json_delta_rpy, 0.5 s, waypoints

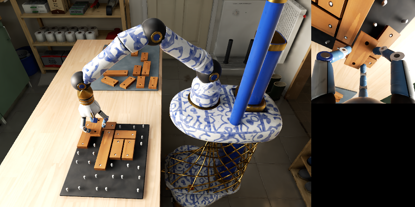R 577 170 65, 0 -1 -100, 100 -1 0, 57, tips 0 -40 147, 30 18 146, -29 18 146. Base. Camera 271 837 822, 3 -73 -68, -100 -2 -1

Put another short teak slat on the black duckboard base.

{"arm": {"position": {"x": 1.9, "y": 40.4, "z": -10.8}, "rotation": {"roll": 0.5, "pitch": 0.0, "yaw": -0.5}, "grip": 0.30, "thumb": {"thumb_x": 0.0, "thumb_y": 7.3, "thumb_z": -1.6}, "index": {"index_x": -0.8, "index_y": -4.8, "index_z": -0.7}, "middle": {"middle_x": 0.7, "middle_y": -4.8, "middle_z": -0.7}}, "base": {"forward": 0.0, "left": 0.1, "turn_left": 0.0}}
